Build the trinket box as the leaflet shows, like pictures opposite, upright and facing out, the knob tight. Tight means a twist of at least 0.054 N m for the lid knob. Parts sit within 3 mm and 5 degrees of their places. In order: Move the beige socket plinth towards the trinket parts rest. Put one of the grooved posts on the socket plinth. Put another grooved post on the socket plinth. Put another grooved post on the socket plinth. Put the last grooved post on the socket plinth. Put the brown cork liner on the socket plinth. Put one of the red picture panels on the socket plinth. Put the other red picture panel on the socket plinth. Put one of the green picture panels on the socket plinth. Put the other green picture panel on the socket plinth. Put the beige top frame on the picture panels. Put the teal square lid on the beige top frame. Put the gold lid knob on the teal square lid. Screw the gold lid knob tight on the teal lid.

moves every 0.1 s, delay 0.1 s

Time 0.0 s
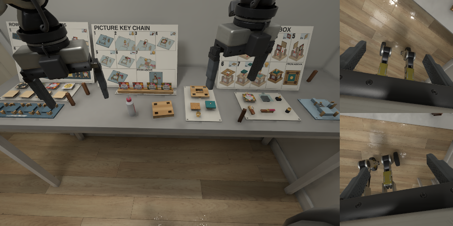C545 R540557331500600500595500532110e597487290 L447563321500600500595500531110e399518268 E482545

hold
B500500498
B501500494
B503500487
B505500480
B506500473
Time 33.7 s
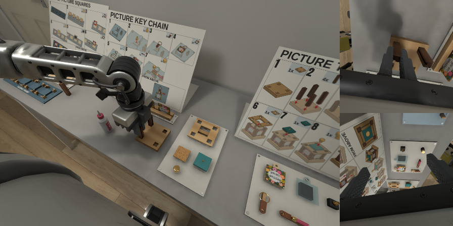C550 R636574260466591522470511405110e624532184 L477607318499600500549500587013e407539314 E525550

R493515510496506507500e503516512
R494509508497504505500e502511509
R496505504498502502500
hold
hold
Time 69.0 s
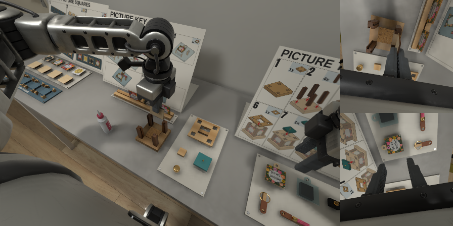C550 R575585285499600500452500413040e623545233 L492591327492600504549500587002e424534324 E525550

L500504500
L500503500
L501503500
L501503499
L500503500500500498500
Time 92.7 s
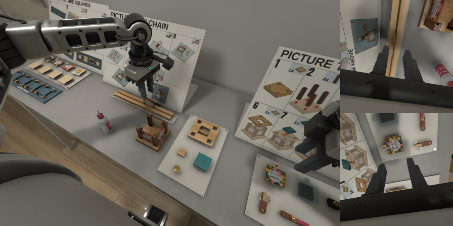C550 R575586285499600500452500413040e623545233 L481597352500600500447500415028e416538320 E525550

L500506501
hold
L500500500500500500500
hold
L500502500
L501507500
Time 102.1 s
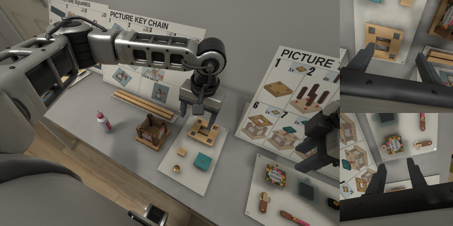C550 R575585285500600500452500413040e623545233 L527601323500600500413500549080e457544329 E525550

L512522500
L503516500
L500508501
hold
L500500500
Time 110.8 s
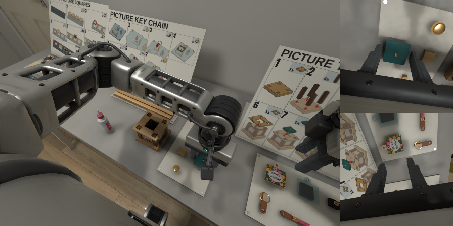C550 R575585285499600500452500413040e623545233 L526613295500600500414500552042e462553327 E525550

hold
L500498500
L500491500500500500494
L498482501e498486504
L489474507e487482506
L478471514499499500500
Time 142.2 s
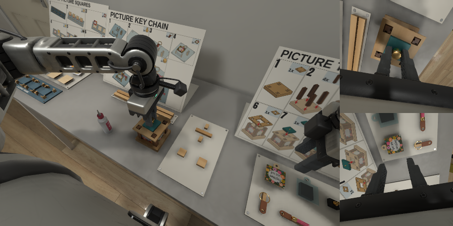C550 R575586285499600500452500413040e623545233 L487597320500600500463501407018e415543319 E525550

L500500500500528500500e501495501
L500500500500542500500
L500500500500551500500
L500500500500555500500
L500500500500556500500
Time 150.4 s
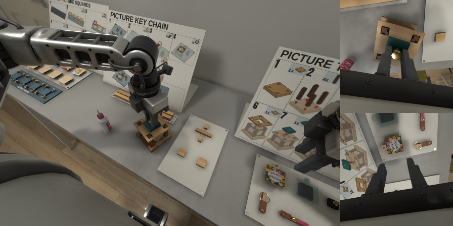C550 R575586285499600500452500413040e623546233 L487597320500600500565500424018e416537320 E525550

L500499500500490500500
hold
L500500500500497500500
hold
hold
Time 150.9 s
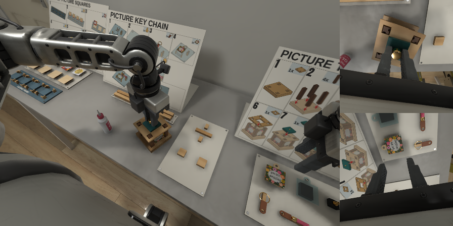C550 R575586285499600500452500413040e623545233 L487597320500600500572500431018e416537320 E525550

L500500500500500500524
hold
hold
hold
L500499500
L500493500
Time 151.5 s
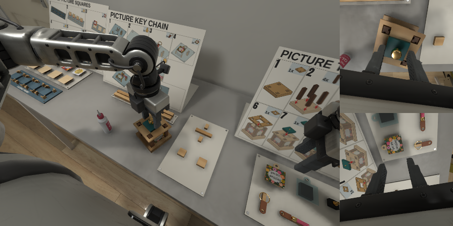C550 R575586285499600500452500413040e623545233 L487597320500600500572500431042e416537320 E525550

L501487499
L508482492
L516481483
L524484475
L529488470e535493516
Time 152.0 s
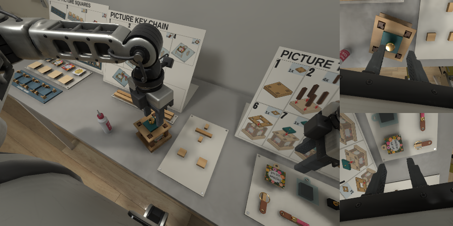C550 R575586285499600500452500413040e623545233 L491590316500600500572500431042e419535322 E525550

L532490468
L532492467
L529494470
L524496474499500499500
L517501482
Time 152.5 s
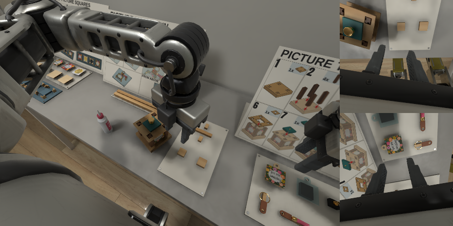C550 R575586285499600500452500413040e623545233 L507584300499600501572501431042e442532330 E525550

L509505490
L503505496
L501502499
hold
hold
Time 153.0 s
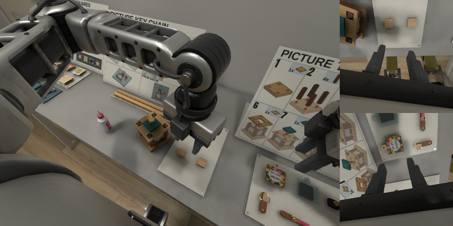C550 R575586285499600500452500413040e623545233 L512586294500600500573500431042e450533330 E525550

hold
hold
hold
hold
hold
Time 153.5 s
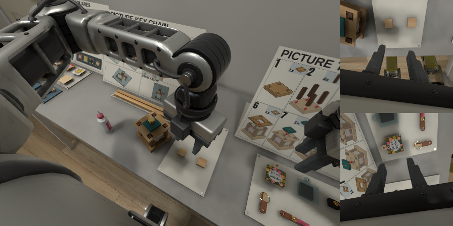C550 R575586285499600500452500413040e623545233 L512586295500600500572500431042e449533330 E525550

hold
hold
hold
hold
hold
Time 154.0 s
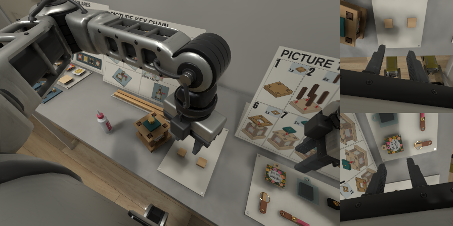C550 R575586285499600500452500413040e623545233 L512586295500600500572500431042e449533330 E525550

done
